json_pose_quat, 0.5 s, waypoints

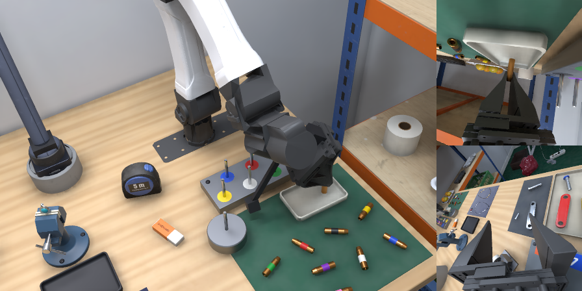R 296 -363 944, 72 54 -43, 43 -84 -33, 75. L 331 425 859, 25 76 -59, -95 31 -1, 10. Camera 732 35 1525, -63 29 -72, 49 87 -8
{"right": {"position": [0.296, -0.363, 0.944], "rotation": [0.261, -0.839, -0.114, -0.463], "gripper": 0.075}, "left": {"position": [0.331, 0.425, 0.859], "rotation": [0.367, -0.528, 0.720, 0.262], "gripper": 0.010}}

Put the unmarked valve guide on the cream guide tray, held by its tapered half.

{"left": {"position": [0.330, 0.425, 0.860], "gripper": 0.034}}
